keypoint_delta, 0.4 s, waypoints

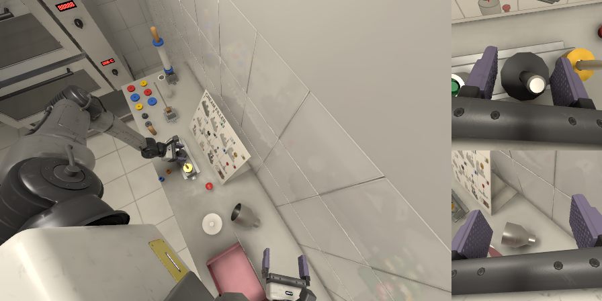R 174 616 -101, 16 35 92, 98 0 -18, 94. L -232 884 329, 67 73 13, 20 0 -98, 64. Base. Head 45 69. Camera 1010, 0 93 36, 100 0 0

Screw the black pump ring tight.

R500500500 L521500460498498609411499562 E499500
